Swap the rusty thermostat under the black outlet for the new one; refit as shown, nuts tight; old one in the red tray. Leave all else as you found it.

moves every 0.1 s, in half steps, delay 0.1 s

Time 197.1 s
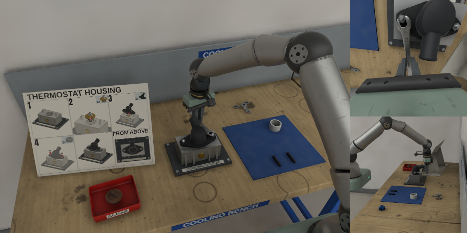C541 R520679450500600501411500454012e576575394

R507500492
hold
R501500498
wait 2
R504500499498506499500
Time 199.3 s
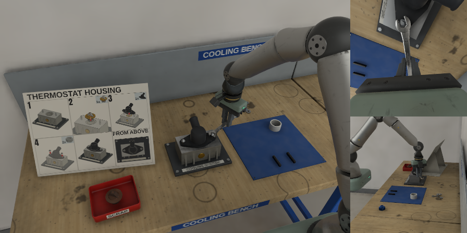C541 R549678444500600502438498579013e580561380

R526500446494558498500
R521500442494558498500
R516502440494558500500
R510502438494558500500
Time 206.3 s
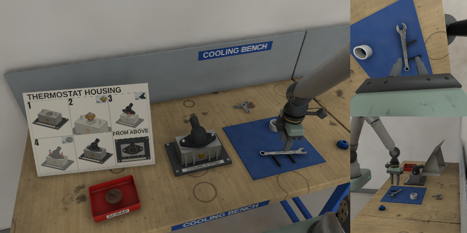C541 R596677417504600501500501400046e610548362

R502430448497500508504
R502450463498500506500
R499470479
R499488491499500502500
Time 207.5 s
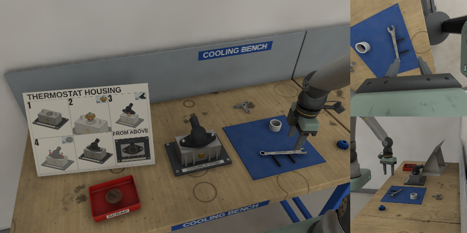C541 R596665408499600500500500400050e606543344

hold
hold
hold
hold
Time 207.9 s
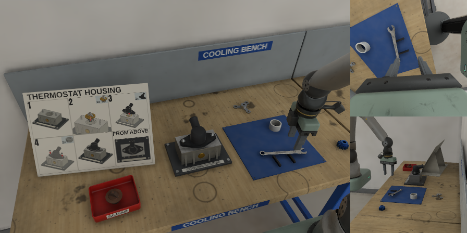C541 R596665408499600500500500400050e606543344

done
